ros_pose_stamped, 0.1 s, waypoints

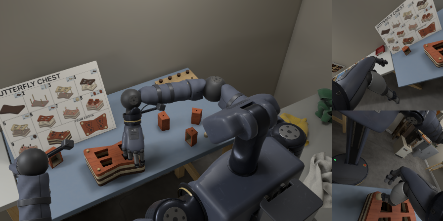R 404 111 113, 3 -1 -100, -86 50 -3, 33, tips 15 23 124, 24 70 125, 7 71 125, -10 40 66, -21 39 59. L 418 450 253, 1 0 -100, -100 -10 -1, 96, tips 15 13 123, 24 -105 124, 6 -106 126, -10 -40 66, -21 -39 59. Base. Camera -297 500 1147, 57 -42 -71, -58 -81 1
right_pose: {position: {x: 0.4045, y: 0.1106, z: 0.1127}, orientation: {x: -0.499, y: 0.866, z: -0.010, w: 0.010}}
right_gripper: {position: 0.0325}
right_thumb: {thumb_x: 0.0146, thumb_y: 0.0229, thumb_z: 0.1238}
right_index: {index_x: 0.0240, index_y: 0.0702, index_z: 0.1253}
right_middle: {middle_x: 0.0066, middle_y: 0.0708, middle_z: 0.1248}
right_ring: {ring_x: -0.0098, ring_y: 0.0402, ring_z: 0.0658}
right_little: {little_x: -0.0214, little_y: 0.0389, little_z: 0.0594}
left_pose: {position: {x: 0.4183, y: 0.4495, z: 0.2526}, orientation: {x: -0.740, y: 0.672, z: -0.003, w: 0.003}}
left_gripper: {position: 0.0960}
left_thumb: {thumb_x: 0.0148, thumb_y: 0.0128, thumb_z: 0.1227}
left_index: {index_x: 0.0238, index_y: -0.1055, index_z: 0.1244}
left_middle: {middle_x: 0.0065, middle_y: -0.1060, middle_z: 0.1255}
left_ring: {ring_x: -0.0097, ring_y: -0.0401, ring_z: 0.0663}
left_little: {little_x: -0.0214, little_y: -0.0390, little_z: 0.0591}
base: {forward: 0.0000, left: 0.0000, turn_left: 0.000}

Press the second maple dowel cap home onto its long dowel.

right_pose: {position: {x: 0.4052, y: 0.1060, z: 0.1268}, orientation: {x: -0.503, y: 0.864, z: -0.009, w: 0.002}}
right_gripper: {position: 0.0344}
right_thumb: {thumb_x: 0.0155, thumb_y: 0.0219, thumb_z: 0.1253}
right_index: {index_x: 0.0239, index_y: 0.0708, index_z: 0.1253}
right_middle: {middle_x: 0.0066, middle_y: 0.0708, middle_z: 0.1247}
right_ring: {ring_x: -0.0099, ring_y: 0.0402, ring_z: 0.0657}
right_little: {little_x: -0.0207, little_y: 0.0391, little_z: 0.0589}
left_pose: {position: {x: 0.4206, y: 0.4504, z: 0.2516}, orientation: {x: -0.739, y: 0.674, z: 0.001, w: 0.003}}
left_thumb: {thumb_x: 0.0150, thumb_y: 0.0124, thumb_z: 0.1224}
left_index: {index_x: 0.0239, index_y: -0.1051, index_z: 0.1249}
left_middle: {middle_x: 0.0064, middle_y: -0.1062, middle_z: 0.1255}
left_ring: {ring_x: -0.0098, ring_y: -0.0404, ring_z: 0.0658}
left_little: {little_x: -0.0212, little_y: -0.0390, little_z: 0.0592}
